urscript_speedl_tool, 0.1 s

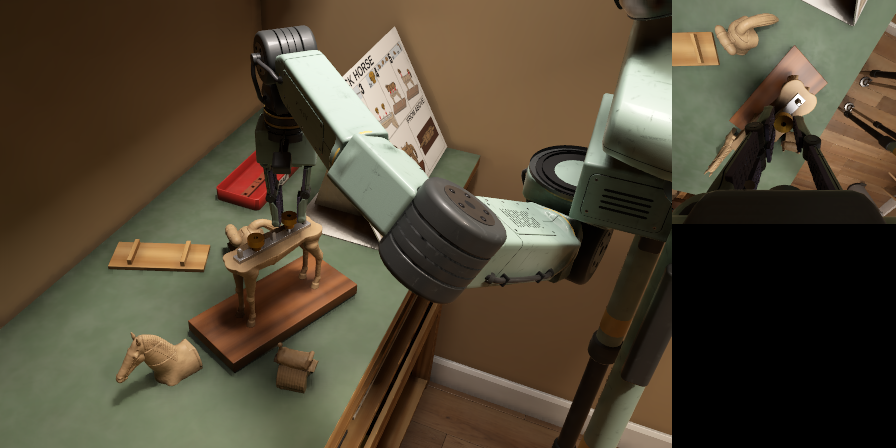R -56 594 821, 0 100 0, 100 0 -5, 23. Base. Camera 792, 1 60 80, 100 -2 0

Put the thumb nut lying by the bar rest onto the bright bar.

speedl(in_tool([0.000, 0.001, 0.019, 0.00, 0.00, 0.00]), a=5)
rq_move(227)
set_base([0.000, 0.000, 0.00])
